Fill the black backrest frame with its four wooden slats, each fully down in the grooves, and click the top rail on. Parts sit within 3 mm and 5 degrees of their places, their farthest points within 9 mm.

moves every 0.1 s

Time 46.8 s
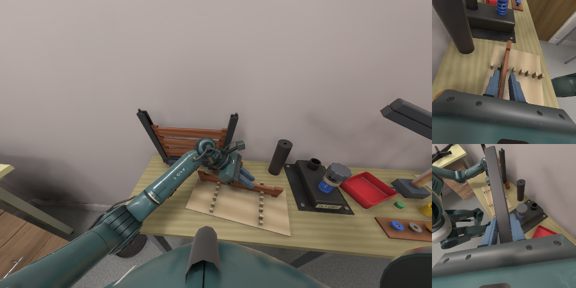C541 R611540286432562538549500587025e629556213 L533609321577561481475501403021e440595281 E497541

L501513500
L500508500
L500503500
hold
L500500500500500500479
hold
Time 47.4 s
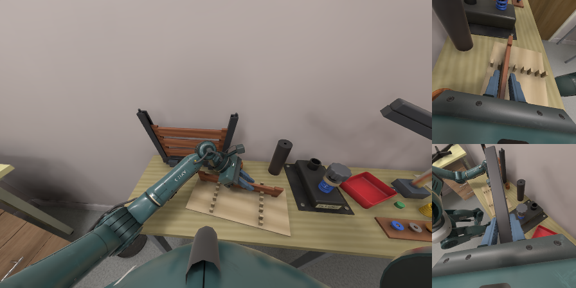C541 R611540286432562538549500587025e629556213 L533612321577561480474501403021e440596280 E497541

hold
hold
hold
L500493500
L500483500
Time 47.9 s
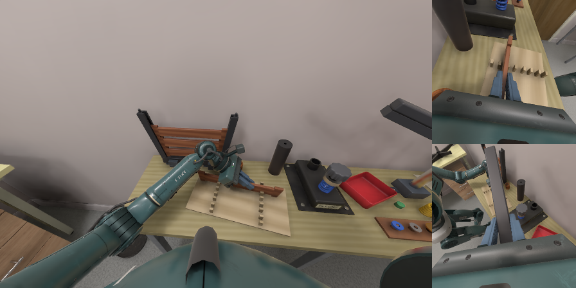C541 R611540286432562538549500587025e629556213 L533611321577561480474500403009e440595280 E497541

L500469500e502493507
L500458500e503489511
L500450500e503484515
L500447500e504481518
L500446500e506479518
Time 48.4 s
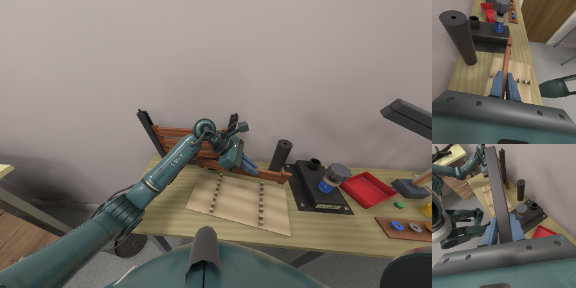C541 R611540286432562538549500587025e629556213 L533588321577561480474501403009e441588287 E497541

L500446500
L496447502500499500500
L489449506
L477458512500498500500
L465469519500496500500
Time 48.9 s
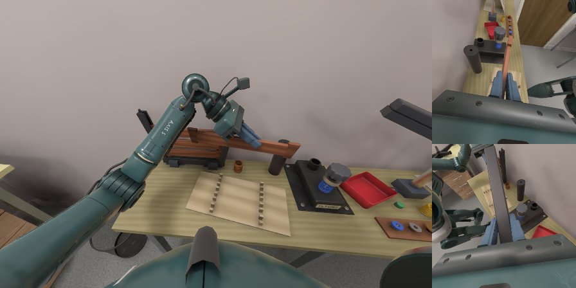C541 R611540286432562538549500587025e628556213 L528561324577561482476501403009e441575296 E497541

L457478523500495499500e479490504
L455483524500495500500e479492502
L455486524500496500500
L455485524500495500500
L455486524500495500500e470482502
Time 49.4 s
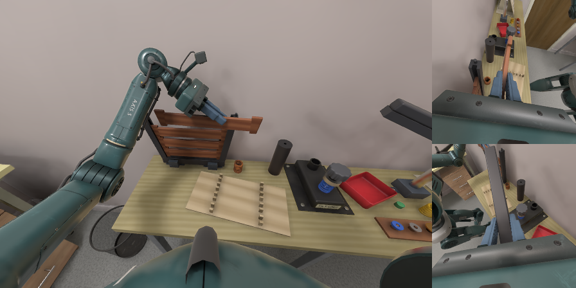C541 R611540286432562538549500587025e628556213 L503551337579561489485501401009e429569298 E497541

L458486522500496500500e471480501
L466489518500496500500
L477492513
L488496507500499501500
hold
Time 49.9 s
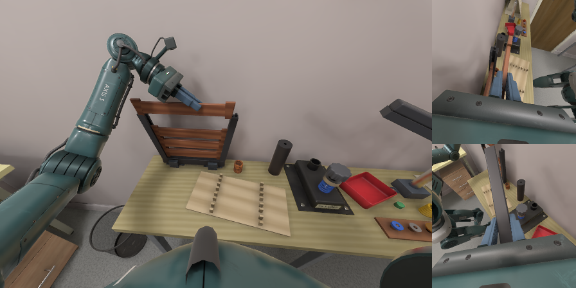C541 R611540286432562538549500587025e628556213 L488546345579561493490500400009e419562298 E497541

hold
L500500500
L500500501
L501500506
L502501513
L502504519
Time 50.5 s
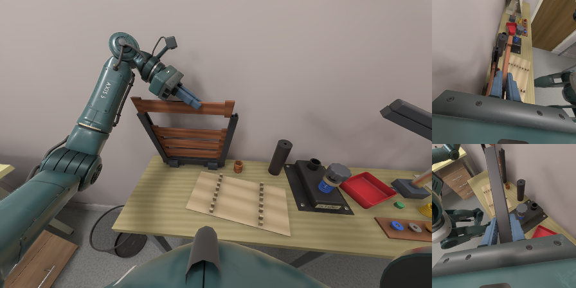C541 R611540286432562538549500587025e628556213 L488546348579561493491500400009e421560299 E497541

L502508523
L501512517
L501515507501499500500
L500516501
L500516499
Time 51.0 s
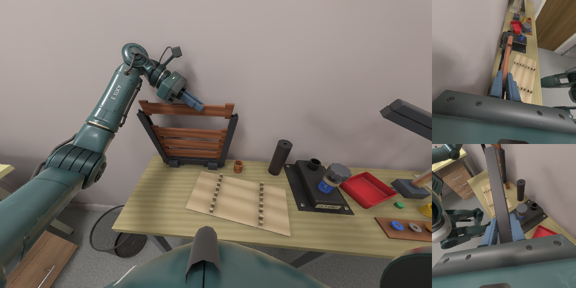C541 R611540286432562538549500587025e628556213 L489553355579561494491501400009e422560300 E497541

L500516500
L500516500
L499515500
L499514500
L500511500
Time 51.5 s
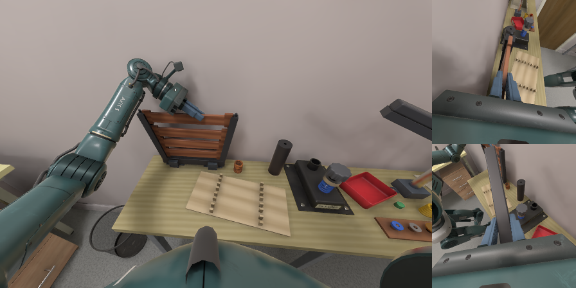C541 R611540286432562538549500587025e628556213 L489561355579561494491501400009e421565298 E497541

L500508500
L500504500
hold
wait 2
R497500503500499500500
R492500508500498500500
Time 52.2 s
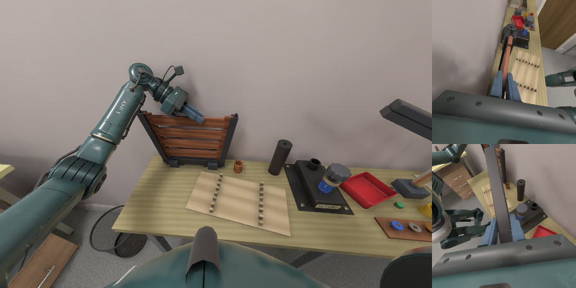C541 R611540286431562538549500587025e629556213 L489563355579561494491501400009e421566297 E497541

R485499515500496499500e505498516
R479498520499495499500e506497521
R473497524499494499500e507493526
R467496526500493498500e507490527
R462495526500493498500e506489529
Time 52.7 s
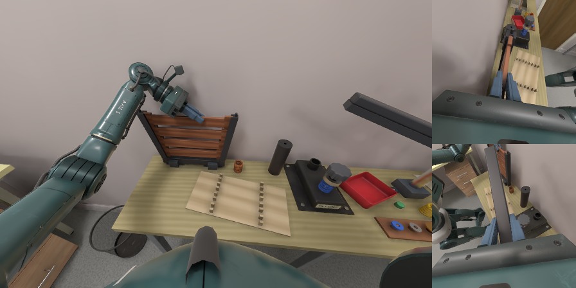C541 R600539296429564531541501591025e632553224 L489563355579561494491501400009e421566297 E497541

R458495525500492498500e505485530
R456495522500492498500e504482528
R454496519500493498500e503478526
R454496516500494498500e501476524 Le500502500
R455497513500495498500
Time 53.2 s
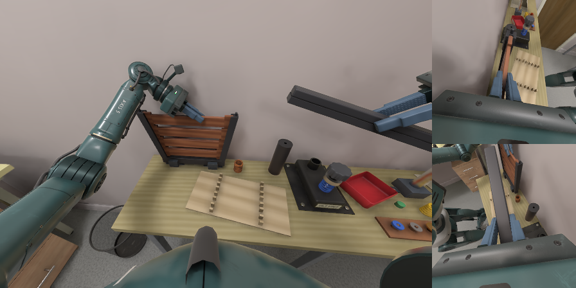C541 R574536309429567520526500596025e634541240 L489562355579561494491501400009e421566297 E497541

R459499509500496498500
R463503506500497498500e498473512 Le500499500
R467505504500499499500e497473507
R472505503500501498500e497473503
R478507502500502498500e496475501
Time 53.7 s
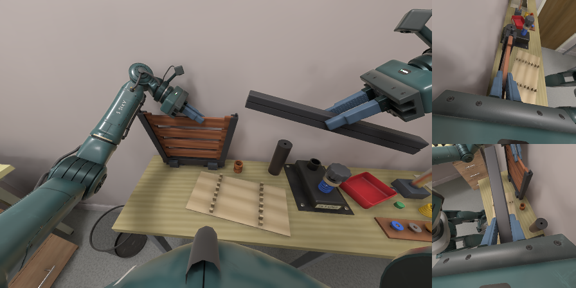C541 R555538312431571517523499597025e633527245 L489563355579561494491501400009e421566297 E497541

R484507501500503499500e496479498
R489506501500503499500e497483497
R493506500499503499500e497486497
R496505501499503499500e498489496
R498503501500503499500e498492496
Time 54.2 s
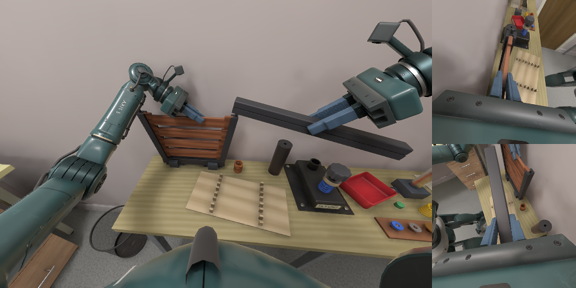C541 R549542312434572520528499596025e631518244 L489563355579561494491501400009e421566297 E497541

R499502500e499495497
hold
hold
hold
L500500500
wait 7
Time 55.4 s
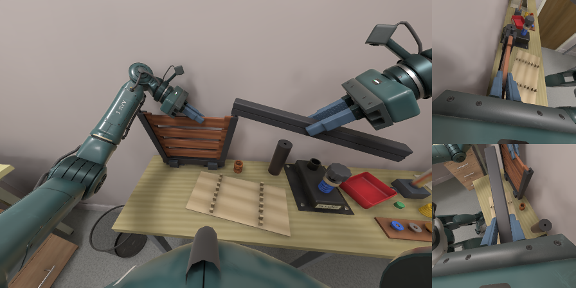C541 R549543312435573521529499596025e631517243 L489563355579561494491501400009e421566297 E497541

R500501498 L500500500500500500515
R500502495 L500499500
R500502494 L500493500
R500502494 L500484500
R500502494 L497473497
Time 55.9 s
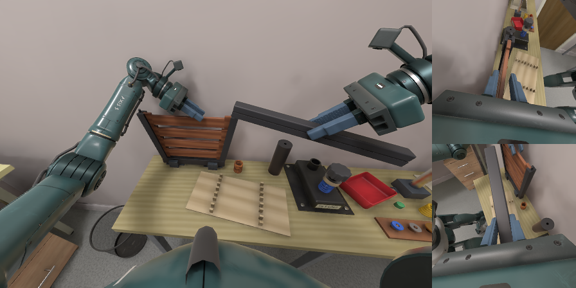C541 R549543310435573521529499596025e632520242 L489560355579561494491501400024e421564298 E497541

R500502494 L493467491
R500502494 L482475480
R500503494 L472487469
R499502494 L466495464e461510480
R499502494 L466496463e459507477
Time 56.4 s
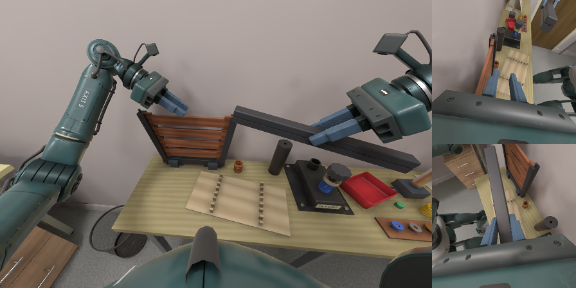C541 R549545306435573521529499596025e633527242 L476549341579561494492501400024e410564294 E497541

R500502494 L467496462e458502474
R500503494 L467497462e460502471
R500503493 L466497462
R500502494 L466497463
R500502494 L468497465
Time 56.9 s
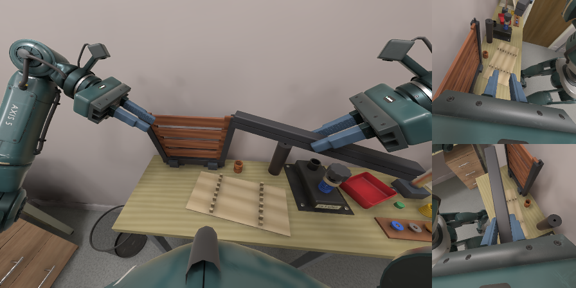C541 R549546303435573521529499596025e633537244 L458547320579561494492501400024e390566278 E497541

R500502494 L471497467
R500502494 L478497474
R501502494 L485498483
L492500492
R500501499
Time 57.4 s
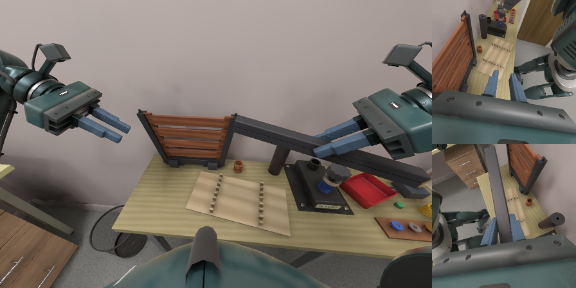C541 R549547301435573521529499596025e633546246 L449546311579561494491501400024e381566267 E497541

L500500500
hold
R500500500500501500500
Re499505503
R500500500500500500500e498508506
Re497512509
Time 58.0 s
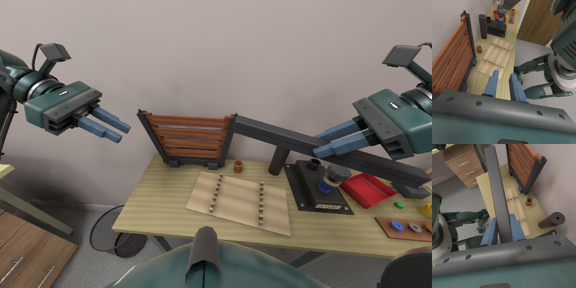C541 R549547301435573521530499595025e632547247 L449546311579561494491501400024e381566268 E497541

R497499501500499500500e498507509
R493499504e499491507
R490500507500499499500e501483506
R485500510e494499524
R478500515499498499500
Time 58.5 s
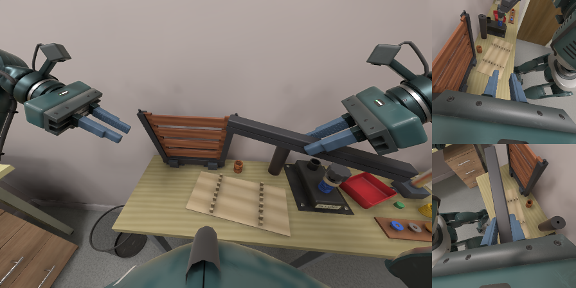C541 R544547303435574520529499596025e631547254 L449546311579561494491501400024e381566268 E497541

R471500518499497498500
R464499522499497498500
R459499524500496498500
R456499526500496497500
R456498527499496497500
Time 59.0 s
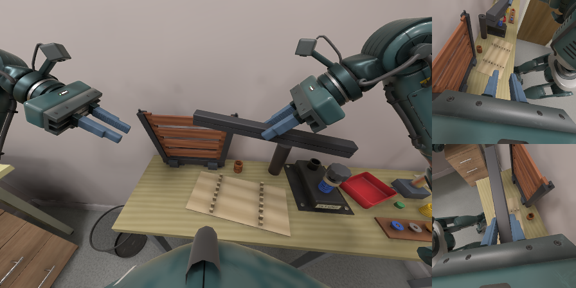C541 R524547315438577514522499598025e612554287 L449546311579562494491501400024e381566268 E497541

R457497527499496498500
R457497527499496498500
R457497527500496498500
R457497527500496498500
R458498528500496498500
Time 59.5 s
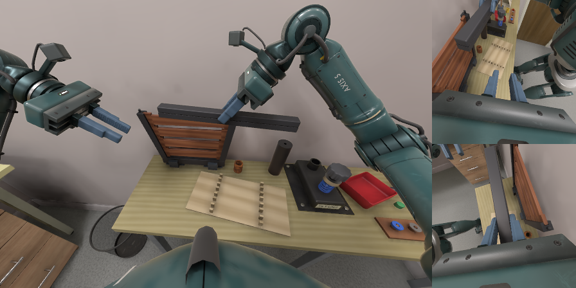C541 R501546330442581508514500599025e588549305 L449546311579562494491501400024e381566268 E497541

R459498529499497498500
R460501532499498499500
R463505534500498500500
R467508536
R471510535
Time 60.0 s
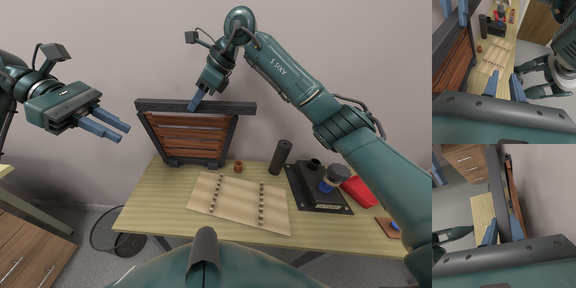C541 R480547347444583504509501600025e565542312 L449546311579561494491501400024e381566268 E497541

R479509528
R486506520
R494502511
R498501504500500500500
hold
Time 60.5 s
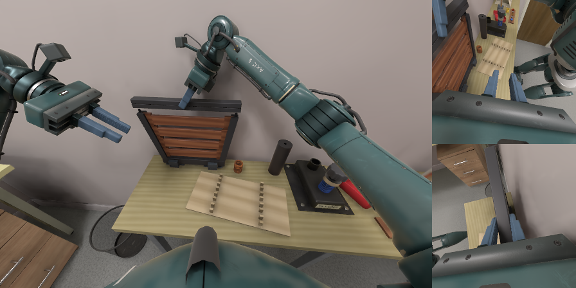C541 R472550356444583505509501600025e556540312 L449546311579561494491501400024e381566268 E497541

hold
hold
R500502500
R499504500
R499505500
R500505500501499500500
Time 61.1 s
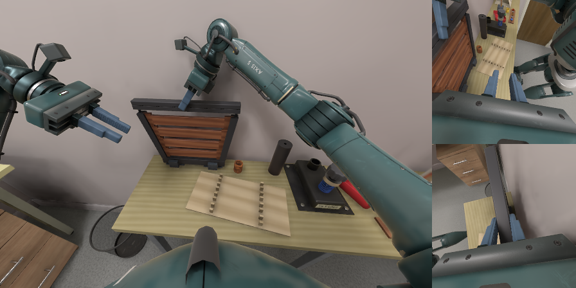C541 R472552356444583504509501600025e556541312 L449546311579561494491501400024e381566268 E497541

R500505500
R500505500500500500500
R500505500
R500507500
R500506500
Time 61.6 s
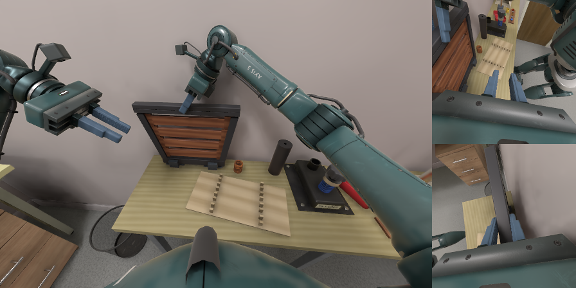C541 R472554356444583504508500600025e557542312 L449546311579561494491501400024e381566268 E497541

R500505500
R500505500
R500507500
R500500500500500500500
hold
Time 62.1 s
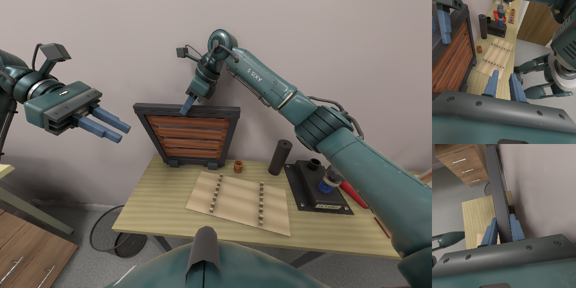C541 R472556356443582504508500600025e557543312 L449546311579561494491501400024e381566267 E497541

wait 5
R500501500
R500503500
R500506500
R499508500
R499511500
R499513500
R500500500
hold
hold
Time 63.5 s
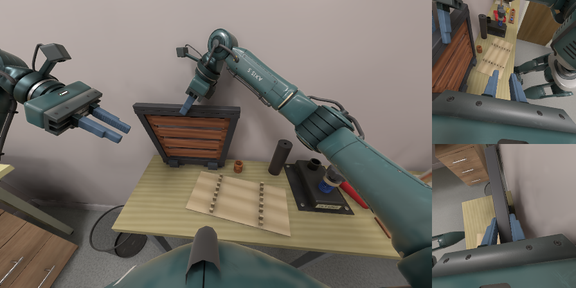C541 R472556356443582504508500600025e557543312 L449546311579561494491501400024e381566267 E497541

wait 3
R500499500
R500498500
hold
hold
R500498500500500500519
hold
hold
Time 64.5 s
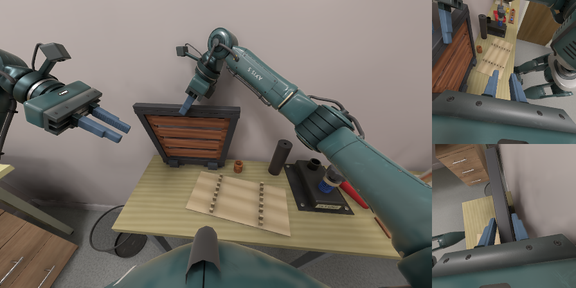C541 R472555356443582505508500600033e557543312 L449546311579561494491501400024e381566268 E497541

hold
hold
hold
R500497500
R501490499
R503480499
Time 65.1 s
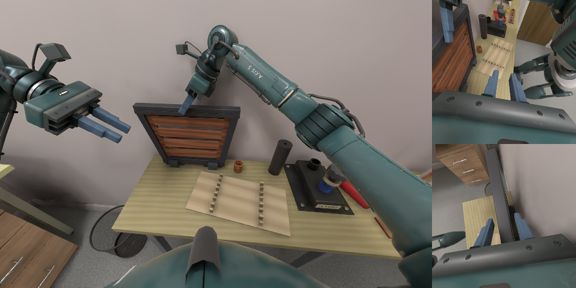C541 R473553356443582504508500600044e557542312 L449546311579561494491501400024e381566268 E497541

R505470499
R507465492
R509467479
R511472469
R511475464
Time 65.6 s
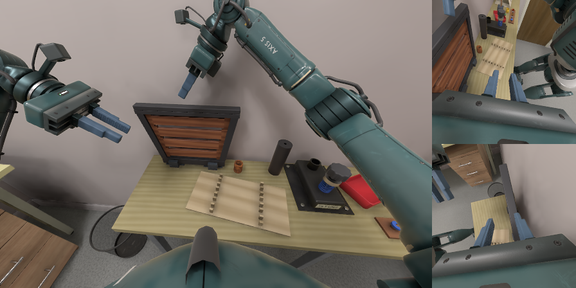C541 R477537348443582505508500600044e560534312 L449546311579561494491501400024e381566268 E497541

R511478463
R511480465
R509484471
R506489479
R503493488
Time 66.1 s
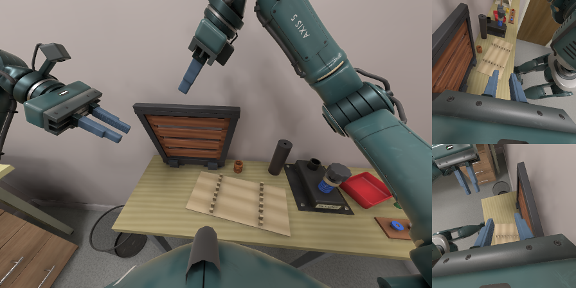C541 R482527331443582505509500600044e567531311 L449546311579561494491501400024e381566268 E497541

R501497495
hold
hold
hold
hold
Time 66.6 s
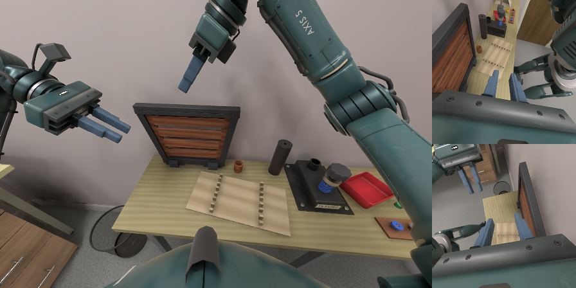C541 R482526330443582505508500600044e567531311 L449546311579561494491501400024e381566268 E497541

hold
hold
hold
hold
hold
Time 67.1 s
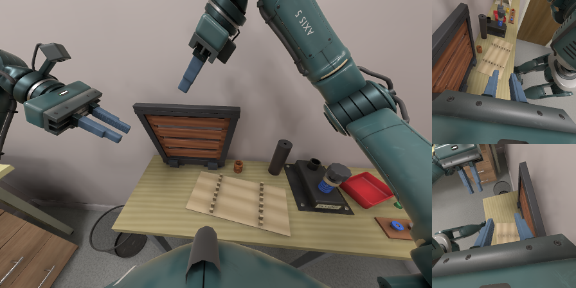C541 R482526330443582505508500600044e567531311 L449546311579561494491501400024e381566268 E497541

done
